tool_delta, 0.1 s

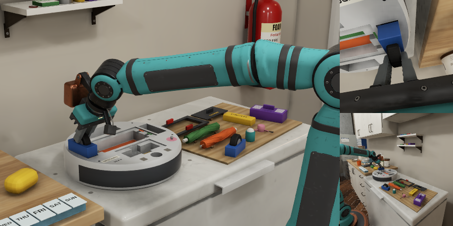R -232 560 1421, -41 82 41, -70 0 -72, 19. Camera 684, 0 33 94, 100 -1 0

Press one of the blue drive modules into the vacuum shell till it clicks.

R509498513500500500481
